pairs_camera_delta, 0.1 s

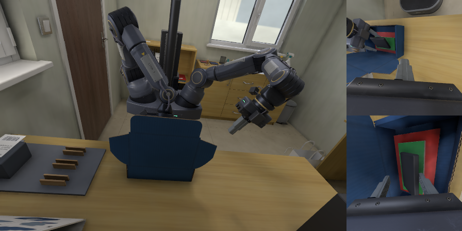R -46 142 659, -9 100 3, -9 -4 99, 68. L 218 54 602, -58 67 46, 81 52 26, 0. Base. Camera 560, 12 -84 -53

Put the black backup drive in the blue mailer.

R: position x=+0 y=+0 z=+1 rotation rx=+0.0 ry=-0.1 rz=+0.1 grip=+4 | L: position x=+0 y=+0 z=+0 rotation rx=-0.1 ry=+0.0 rz=+0.1
